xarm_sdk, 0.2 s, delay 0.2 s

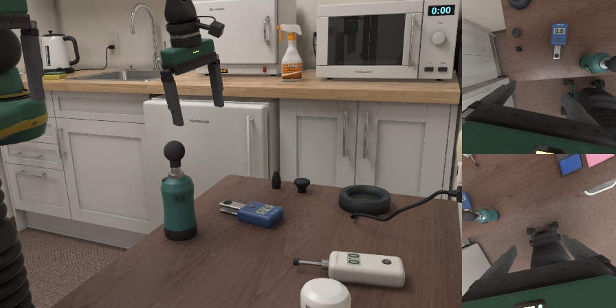R 381 18 296, 0 0 -100, 0 -100 0, 110. L 433 421 207, 0 18 -98, -20 -96 -18, 110. Camera 1008 -320 385, -53 80 -29, 84 54 -4
right.set_servo_cartesian([380.5, 18.4, 295.6, 179.9, 0.1, 0.0])
right.set_gripper_position(850)
left.set_servo_cartesian([433.1, 421.2, 207.5, -169.9, 1.9, -11.7])
left.set_gripper_position(850)

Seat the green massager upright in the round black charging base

right.set_servo_cartesian([380.5, 18.5, 295.4, 180.0, 0.1, 0.0])
left.set_servo_cartesian([432.4, 379.1, 166.7, -162.4, -3.6, -25.7])
